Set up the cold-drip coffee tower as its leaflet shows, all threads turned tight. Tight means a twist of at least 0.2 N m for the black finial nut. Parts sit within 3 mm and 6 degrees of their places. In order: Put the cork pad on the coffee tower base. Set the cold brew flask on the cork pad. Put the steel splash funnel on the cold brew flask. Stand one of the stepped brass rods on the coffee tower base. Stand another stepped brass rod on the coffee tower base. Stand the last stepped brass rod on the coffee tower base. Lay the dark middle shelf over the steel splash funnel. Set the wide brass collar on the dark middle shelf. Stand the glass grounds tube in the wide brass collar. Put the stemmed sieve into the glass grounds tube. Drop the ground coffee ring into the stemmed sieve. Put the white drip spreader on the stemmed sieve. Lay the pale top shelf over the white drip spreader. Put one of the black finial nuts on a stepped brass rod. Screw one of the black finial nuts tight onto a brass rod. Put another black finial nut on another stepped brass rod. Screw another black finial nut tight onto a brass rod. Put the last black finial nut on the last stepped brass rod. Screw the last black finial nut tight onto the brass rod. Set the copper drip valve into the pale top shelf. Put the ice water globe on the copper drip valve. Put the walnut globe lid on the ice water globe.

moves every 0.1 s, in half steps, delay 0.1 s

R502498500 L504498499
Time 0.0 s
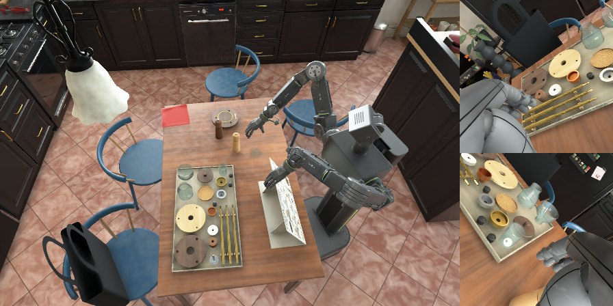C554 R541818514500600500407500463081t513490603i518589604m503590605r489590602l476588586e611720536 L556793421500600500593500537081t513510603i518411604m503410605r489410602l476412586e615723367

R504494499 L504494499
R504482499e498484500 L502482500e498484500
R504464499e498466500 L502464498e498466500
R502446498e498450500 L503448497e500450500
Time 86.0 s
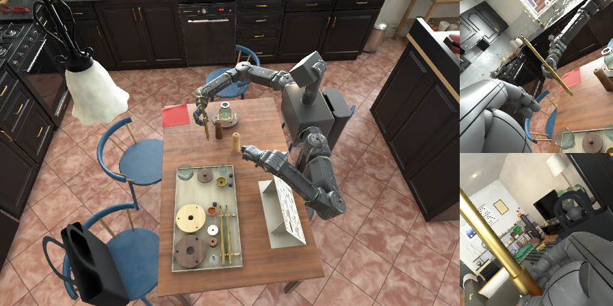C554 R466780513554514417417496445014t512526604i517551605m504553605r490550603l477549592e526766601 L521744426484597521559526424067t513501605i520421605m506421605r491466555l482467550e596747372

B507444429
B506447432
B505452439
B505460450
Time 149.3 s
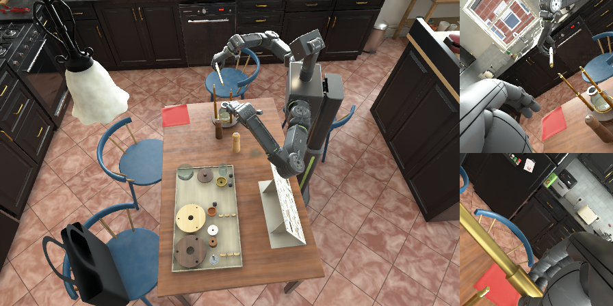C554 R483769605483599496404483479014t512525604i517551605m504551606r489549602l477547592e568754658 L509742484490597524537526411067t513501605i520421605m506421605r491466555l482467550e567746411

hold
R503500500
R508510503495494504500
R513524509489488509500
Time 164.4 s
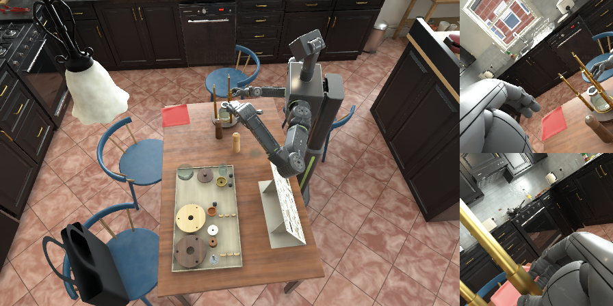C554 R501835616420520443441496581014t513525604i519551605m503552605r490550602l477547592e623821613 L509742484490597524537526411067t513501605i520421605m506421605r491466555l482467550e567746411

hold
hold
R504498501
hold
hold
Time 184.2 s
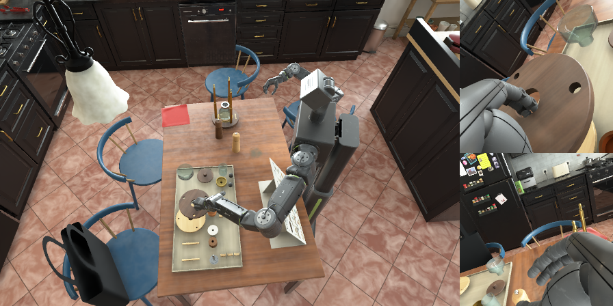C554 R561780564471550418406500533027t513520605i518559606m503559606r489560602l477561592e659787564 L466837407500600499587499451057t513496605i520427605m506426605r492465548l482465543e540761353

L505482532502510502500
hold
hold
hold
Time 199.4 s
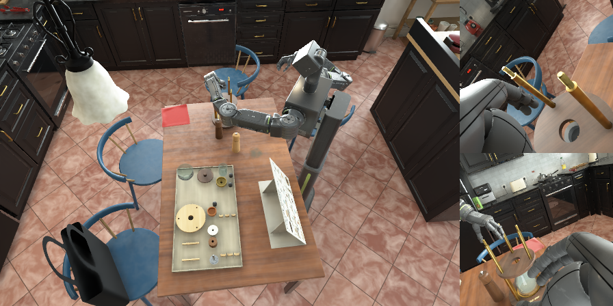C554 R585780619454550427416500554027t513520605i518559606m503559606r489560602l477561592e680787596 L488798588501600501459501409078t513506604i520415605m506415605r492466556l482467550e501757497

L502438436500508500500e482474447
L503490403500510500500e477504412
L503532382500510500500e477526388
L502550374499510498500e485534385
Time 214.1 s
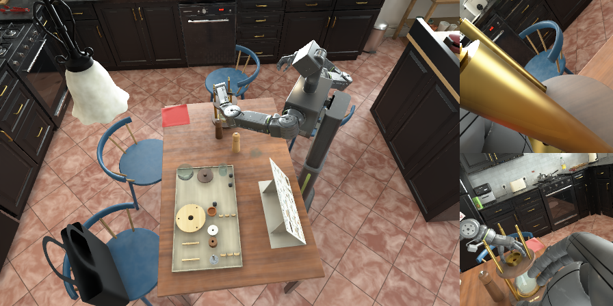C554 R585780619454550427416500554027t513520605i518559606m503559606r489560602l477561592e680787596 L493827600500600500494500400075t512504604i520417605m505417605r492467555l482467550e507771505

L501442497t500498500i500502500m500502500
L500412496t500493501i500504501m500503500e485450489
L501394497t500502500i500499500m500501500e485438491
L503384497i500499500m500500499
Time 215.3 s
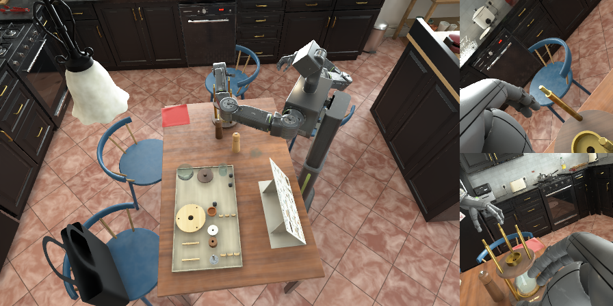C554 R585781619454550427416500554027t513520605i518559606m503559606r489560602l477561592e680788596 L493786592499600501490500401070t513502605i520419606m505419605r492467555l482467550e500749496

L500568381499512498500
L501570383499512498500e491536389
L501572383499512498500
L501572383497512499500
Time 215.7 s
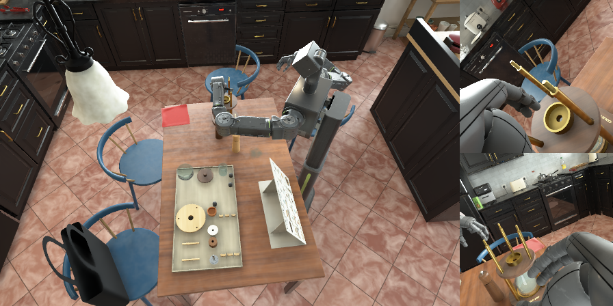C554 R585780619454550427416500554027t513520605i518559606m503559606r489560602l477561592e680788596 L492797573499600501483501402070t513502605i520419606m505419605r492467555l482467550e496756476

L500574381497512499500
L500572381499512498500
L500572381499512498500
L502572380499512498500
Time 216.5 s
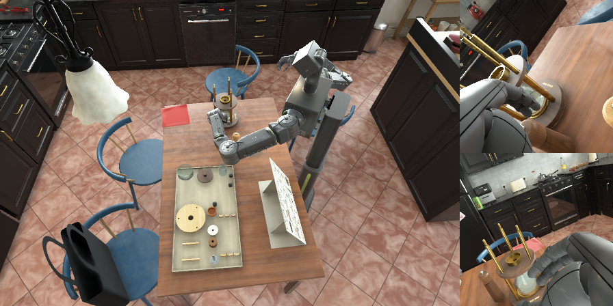C554 R585780619454550427416500554027t513520605i518559606m503559606r489560602l477561592e680787596 L491821532499600501469500405070t513502605i520419606m505419605r492467555l482467550e503766441

L502570384499512498500
L502570384497512499500
L502568384497512499500
L500568385498512501500
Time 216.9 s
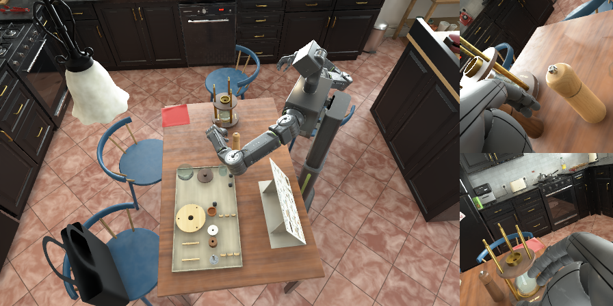C554 R585780619454550427416500554027t513520605i518559606m503559606r489560602l477561592e680787596 L491833512500600501462501407070t513502605i520419606m505419605r492467555l482467550e510768428

L501566387500510500500
L501560398500510500500
L502552410500508500500
L501540430498508501500
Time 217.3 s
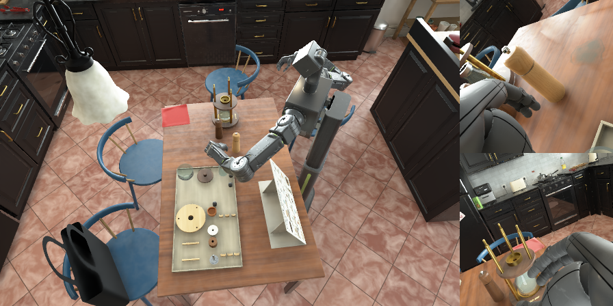C554 R585780619454550427416500554027t513520605i518559606m503559606r489560602l477561592e680787596 L491845493500600501456501410070t513502605i520419606m505419605r492467555l482467550e517768420

L501528450
L501516471
hold
hold
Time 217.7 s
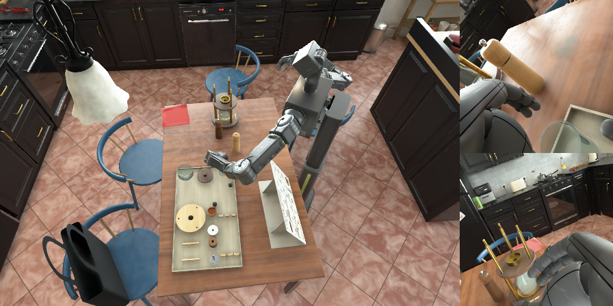C554 R585780619454550427416500554027t513520605i518559606m503559606r489560602l477561592e680787596 L491851483500600500453500412070t513502605i520419606m505419605r492467555l482467550e519769417

hold
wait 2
L501498502
L501500502
hold
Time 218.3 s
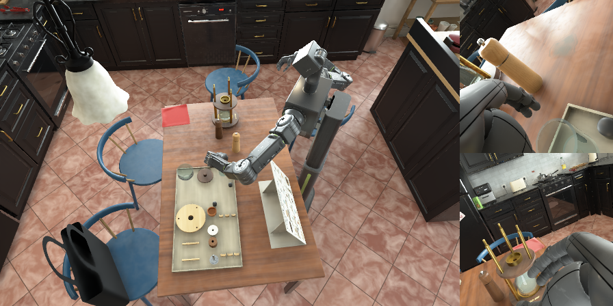C554 R585780619454550427416500554027t513520605i518559606m503559606r489560602l477561592e680787596 L490851483500600500453500412070t513502605i520419606m505419605r492467555l482467550e519769417

hold
hold
L503520501500502500500
L503538501
L503546501e490520517
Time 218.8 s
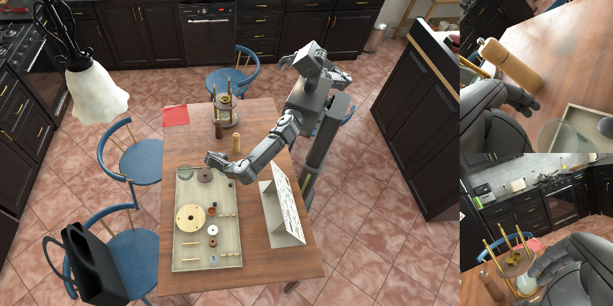C554 R585780619454550427416500554027t513520605i518559606m503559606r489560602l477561592e680787596 L490852483500600500453500412070t513502605i520419606m505419605r492467555l482467550e519769418

L502540499e488518518
L502526499
L502512499500500500500
hold
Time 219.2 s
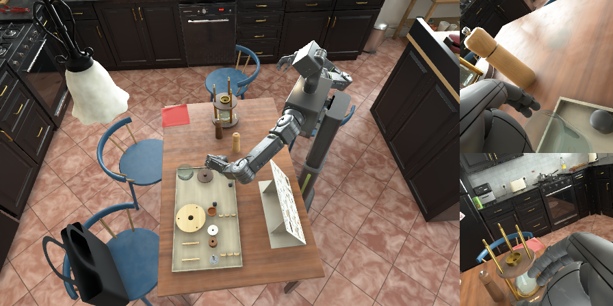C554 R585780619454550427416500554027t513520605i518559606m503559606r489560602l477561592e680787597 L491860483500600500452500412070t513502605i520419606m505419605r492467555l482467550e518772421

hold
Lt500500499i500501500m500503500
Lt500497500i500503500m500505500
Li500503500
Lt500496500i500503500m500505500
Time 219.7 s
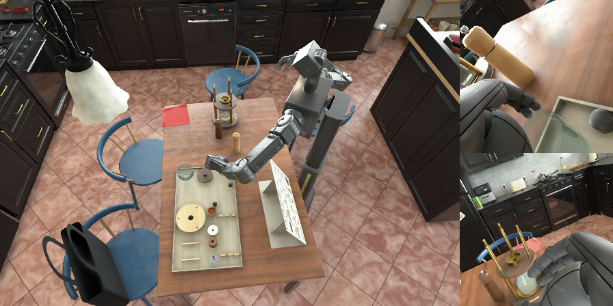C554 R585780619454550427416500554027t513520605i518559606m503559606r489560602l477561592e680787597 L491860483500600500452500412068t513501605i520421606m505422605r492467555l482467550e517773421

Lt500497500i500503500m500505500
Lt500497500i500503500m500505500
Lt500497500i500503500m500505500
Lt500497500i500503500m500505500
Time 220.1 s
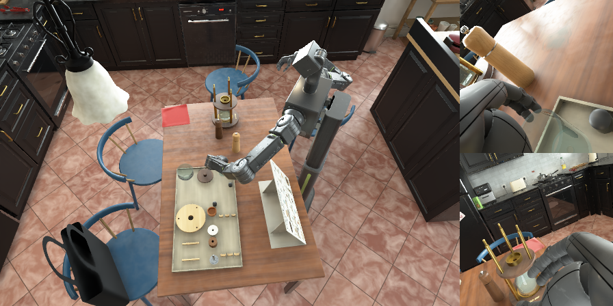C554 R585780619454550427416500554027t513520605i518559606m503559606r489560602l477561592e680787597 L491860483500600500452500412059t513497605i520424606m505428605r492467555l482467550e517773421

Lt500497500i500503500m500505500
Lt500502500i500503500m500500499
Li500503500m500499500
Li500504500
Li500504500
Lt500501500i500499500
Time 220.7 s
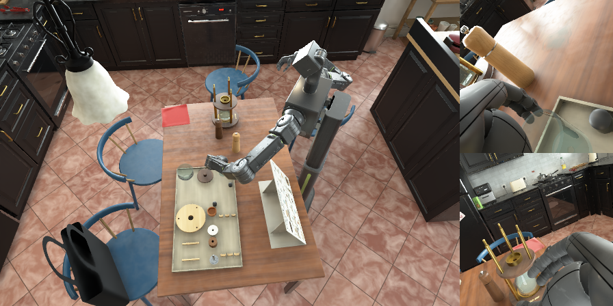C554 R585780619454550427416500554027t513520605i518559606m503559606r489560602l477561592e680787597 L491860483500600500452500412055t513497605i520430606m505429605r492467555l482467550e517773421

Lt500492500i500502499m500504499
Lt501482499i499506499m500509498r500500498l500500498
Lt501476498i499511499m500511498l501500498
Lr500500497
Lt501477497i499513499m500513498l501499498
Lr500500498
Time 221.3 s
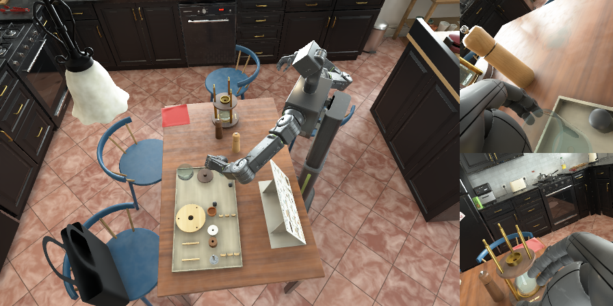C554 R585780619454550427416500554027t513520605i518559606m503559606r489560602l477561592e680787597 L491860483500600500452500412050t513494605i520431605m505431605r492467553l482467548e517773421

Lr500500498l500500498
Lm500512497r500500498l500500498
L502494499
L502476499r500500498l500500498
L501450502
L501424513500496500500
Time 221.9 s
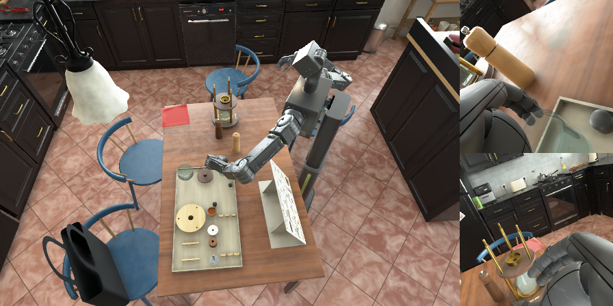C554 R585780619454550427416500554027t513520605i518559606m503559606r489560602l477561592e680787597 L491859483500600500452500412050t512494605i520432605m505432605r492467550l482466545e518772420

L503408527500492500500r500499499l500499499
L503404555500488500500
L503408581500486500500
L502412599502486499500
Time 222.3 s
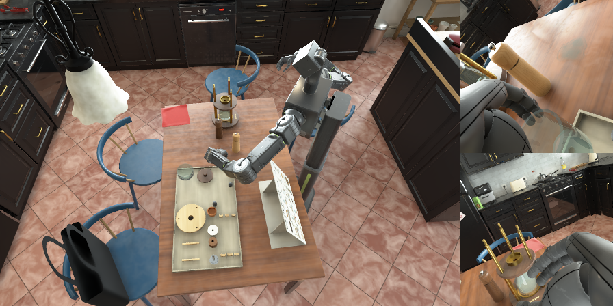C554 R585780619454550427416500554027t513520605i518559606m503559606r489560602l477561592e680787597 L491845488500600500456500410050t512494605i520432605m505432605r492466548l482466543e519766417

L503414605502486499500r500499499l500499499
L503414607502486499500e461488542
L503414607500486500500
L503416607500486500500
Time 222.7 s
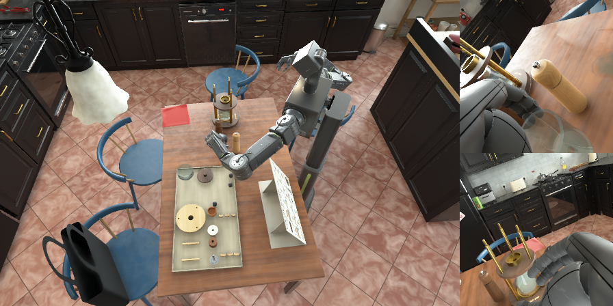C554 R585780619454550427416500554027t513520605i518559606m503559606r489560602l477561592e680787597 L491830506500600500464500407050t512494605i520432605m505432605r492465547l482465543e514765422

L505416606502486499500t502476497r499499499
L504416604502486499500
L504414604502486499500
L503414605501486502500
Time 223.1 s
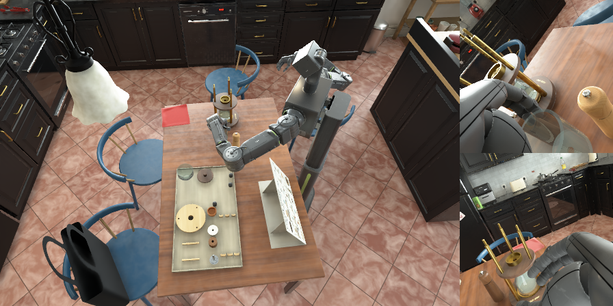C554 R585780619454550427416500554027t513520605i518559606m503559606r489560602l477561592e680787596 L492815524500600500472500404050t513494605i520432605m505432605r491464547l482465542e506763433

L503416605501486502500
L503416607503486501500e464464591
L503414607502486499500
L503414605502486499500
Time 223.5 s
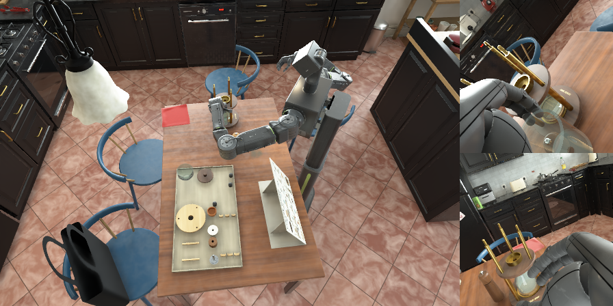C554 R585780619454550427416500554027t513520605i518559606m503559606r489560602l477561592e680787596 L492801543500600500480500402050t513494605i520432605m505432605r491464547l481465542e499759448

L504414604501486502500
L504416604501486502500
L504414604501486502500
L503414605503486501500
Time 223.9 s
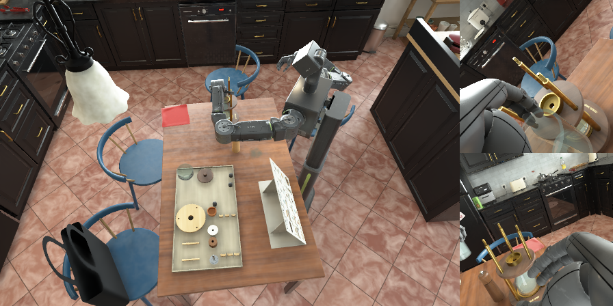C554 R585780619454550427416500554027t513520605i518559606m503559606r489560602l477561592e680787596 L492786562500600499488500401050t513494605i520432605m505432605r491464547l481465542e496751466

L503416605503486501500e512448608
L503416605503486501500e522444610
L502422603501484502500
L502450603501482502500
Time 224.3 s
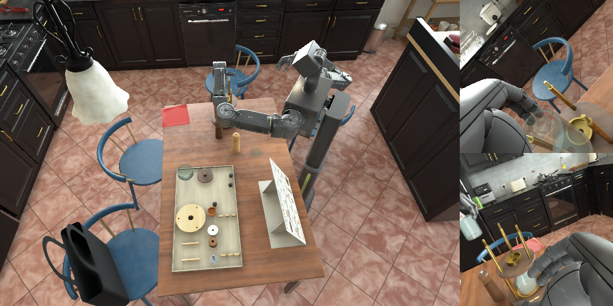C554 R585780619454550427416500554027t513520605i518559606m503559606r489560602l477561592e680787596 L493772581501600500497500400050t513494605i520432605m505432605r491464547l481465542e498743485

L501490597501480502500
L502542568503482501500
L499582535503486501500
L499604509e494546502
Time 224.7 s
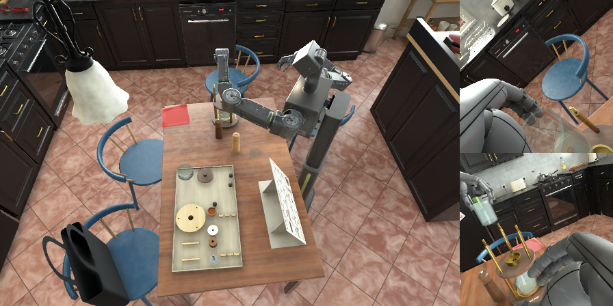C554 R585781619454550427416500554027t513520605i518559606m503559606r489560602l477561592e680787596 L494768598501600499508499400050t513494605i520432605m505432605r491464547l481465542e504739503

L498612496
L500608496
L503602497
L503586497
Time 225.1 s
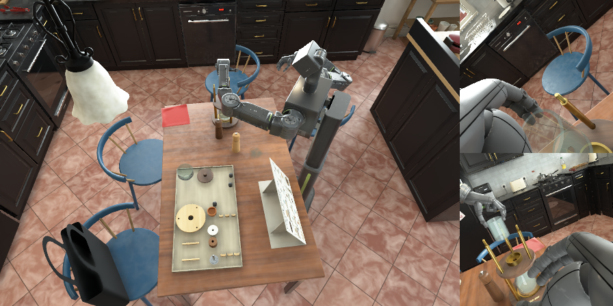C554 R585780619454550427416500554027t513520605i518559606m503559606r489560602l477561592e681787596 L493786600501600500511500401050t513494605i520432605m505432605r491464547l481465542e503747502

L503570497
L500556496
L500546496
L500530496
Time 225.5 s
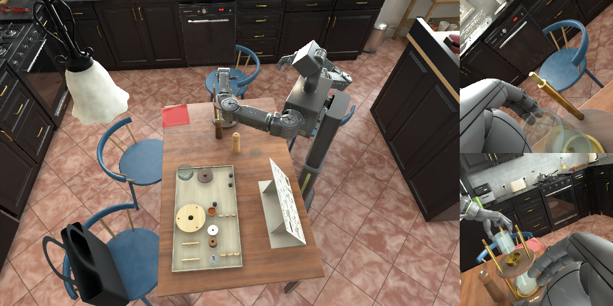C554 R585780619454550427416500554027t513520605i518559606m503559606r489560602l477561592e681787596 L494800600501600500511500401050t513494605i520432605m505432605r491464547l481465542e503755502

hold
hold
hold
hold
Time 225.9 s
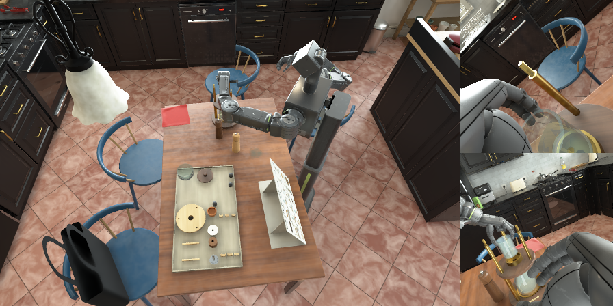C554 R585780619454550427416500554027t513520605i518559606m503559606r489560602l477561592e681787596 L494804600500600500511500401050t513494605i520432605m505432605r491464547l481465542e503757502

hold
hold
L500496496
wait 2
L500504496
L500512496
L499518498501500502500e502504506
L499520498
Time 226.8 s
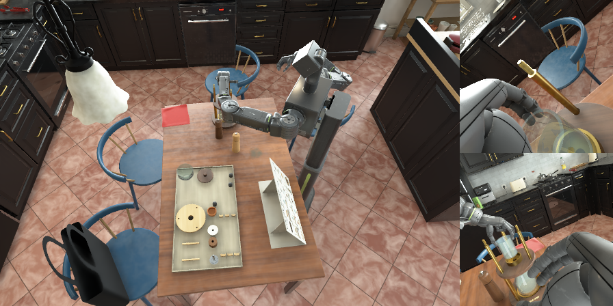C554 R585780619454550427416500554027t513520605i518559606m503559606r489560602l477561592e680787596 L493805599500600500511500401050t513494605i520432605m505432605r491464547l481465542e503758502

L499516498
L501514497
L501512497
L501514497
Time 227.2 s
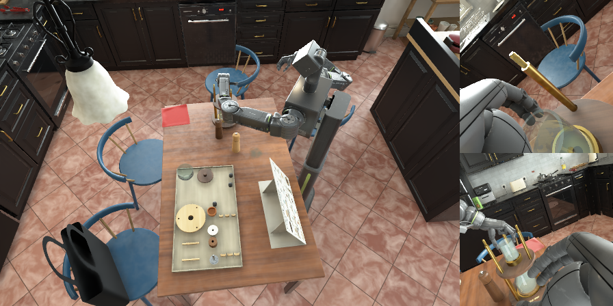C554 R585780619454550427416500554027t513520605i518559606m503559606r489560602l477561592e681787596 L493809600500600500511500401050t513494605i520432605m505432605r491464547l481465542e503759502

L499516498
L501516497
L501512497
Lt500476497
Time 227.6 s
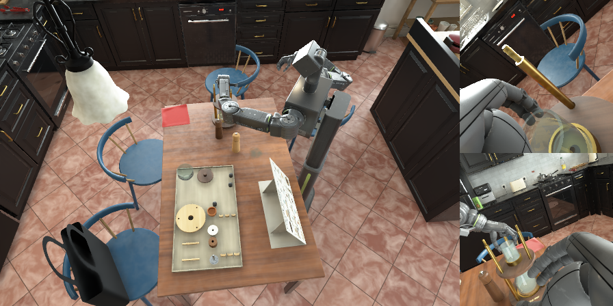C554 R585780619454550427416500554027t513520605i518559606m503559606r489560602l477561592e681787596 L493812600500600500511500401050t513494605i520432605m505432605r491464547l481465542e504760503

hold
hold
Lt500488500i500506500m500506499
Lt501500500i500500501m500501500
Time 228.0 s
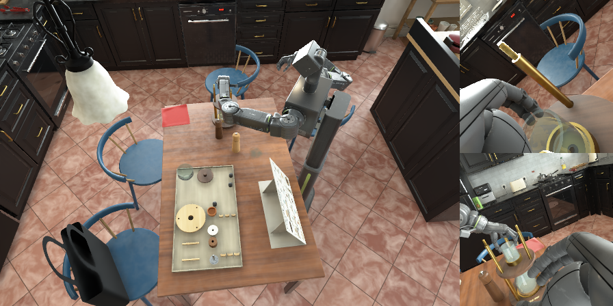C554 R585780619454550427416500554027t513520605i518559606m503559606r489560602l477561592e681787596 L493812600500600500511500401050t512494605i520432605m505432605r491464547l481465542e504761503

Lt501501500i500499500m500499500
Lt500501500i500498500m500498500
Lt500501500i500498499m500498500
Lt500502500i500497500m500497500
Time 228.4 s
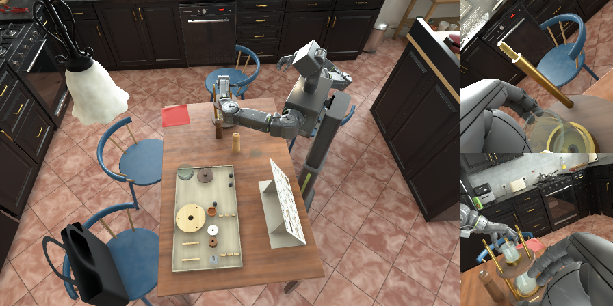C554 R585780619454550427416500554027t513520605i518559606m503559606r489560602l477561592e680787596 L493812600500600500511500401055t513497605i520429606m505430605r491464547l481465542e504761503

Lt500505500i500493500m500492500r500501503l500501503
L501500497t500504500
Lt500501500r500501506l501502505
Lr500501503l500501502
Lt500498500l501502503
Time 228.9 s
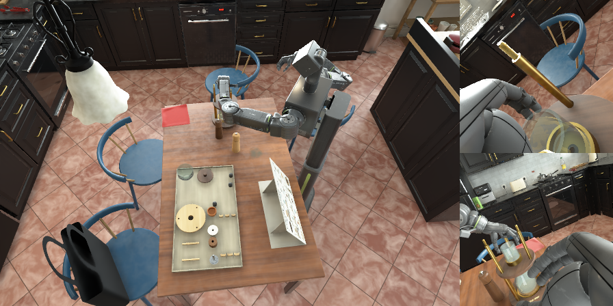C554 R585780619454550427416500554027t513520605i518559606m503559606r489560602l477561592e680787596 L493813600500600500511500401066t513501605i520423606m505423605r491465550l481466545e504761503

Lr500500502l501501502
Ll501501502
hold
Lr500500502l500500501
hold
E508500
E532500
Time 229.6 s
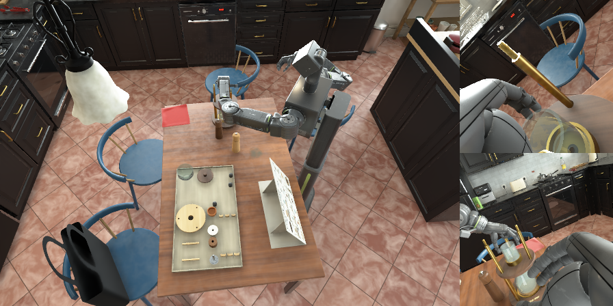C554 R585780619454550427416500554027t513520605i518559606m503559606r489560602l477561592e680787596 L493813600500600500511500401064t513499605i520422606m505422605r491466555l482468549e504761503

E563500
E588500
E595500
E580500
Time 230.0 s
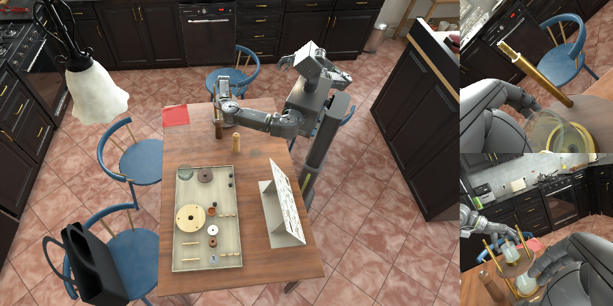C554 R585780619454550427416500554027t513520605i518559606m503559606r489560602l477561592e680787596 L493813600500600500511500401064t513499605i520422606m505422605r491466555l482468550e504761503

hold
hold
hold
hold
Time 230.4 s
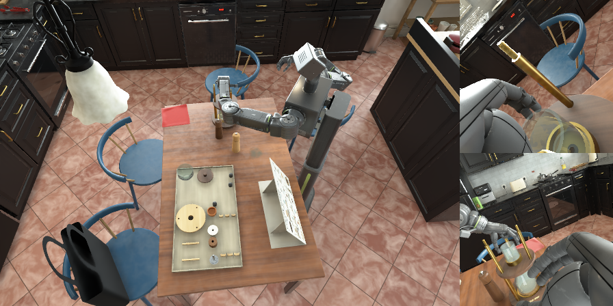C554 R585780619454550427416500554027t513520605i518559606m503559606r489560602l477561592e680787596 L493813600500600500511500401064t513499605i520422606m505422605r491466555l482468550e504761503

hold
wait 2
L502468496t500497500i500502500m500504500
L500438496t500491500i500508500m500509500
L500406496t500489500i500511500m500512500
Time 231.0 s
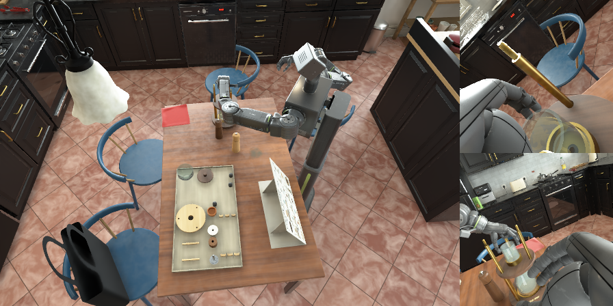C554 R585780619454550427416500554027t513520605i518559606m503559606r489560602l477561592e680787596 L493812600500600500511500401064t513499605i520423606m505423605r491466555l482468550e504761503

L500390496t500489500i500510500m500512500e496442500
L501380494500494500500t500490500i500511500m500512500e498432498
L500382484500488500500t500490500m500505500
L493418449500476500500t500492500i500506500m500505500
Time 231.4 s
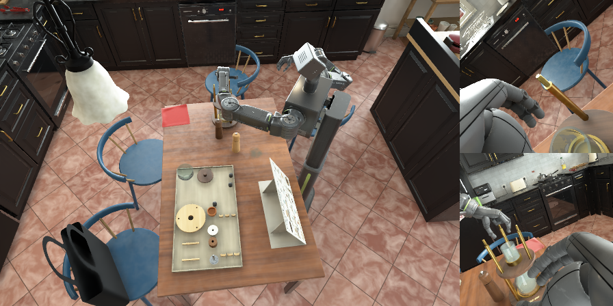C554 R585780619454550427416500554027t513520605i518559606m503559606r489560602l477561592e680787596 L493794600499600501512501401038t513487605i520435606m505437605r491466555l482468550e503751502

L486458412500468500500t500497500i500505500m500503500
L481498382500464498500t500499499i499503499
L478520367500464498500t500492498i499506499m500506499r500500499l500499499e473498377
L478532365500466498500t500499500i500501500m500501500r500500501l500500501e481504376
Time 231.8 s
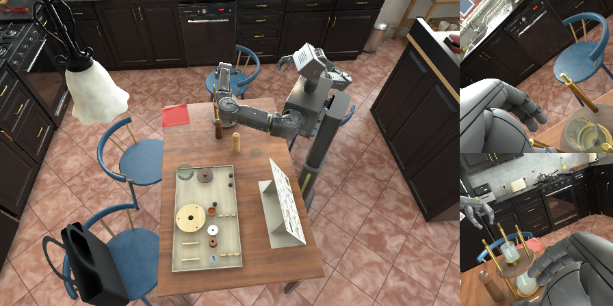C554 R585780619454550427416500554027t513520605i518559606m503559606r489560602l477561592e680788597 L491784588499600501528501404025t513480605i520442606m505442605r491466555l482468550e499744490

L478536365500466498500i500499500e491504383
L480538368498466498500r500500501
L478536367498466500500i500499500
L478536365498466500500
